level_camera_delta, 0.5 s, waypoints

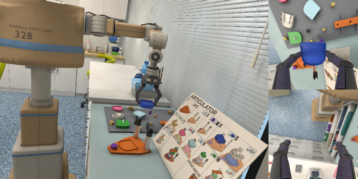R -553 85 677, 0 100 0, 94 0 33, 126, tips 0 -74 146, 0 74 147. L 116 343 898, 0 100 0, 100 0 6, 62, tips 0 40 146, 0 -39 147. Base. Camera 509, 5 30 95, 99 -15 0

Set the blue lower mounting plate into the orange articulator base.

R500500499500500500500 L463498414500568500485t500485498i500521496 B500500500
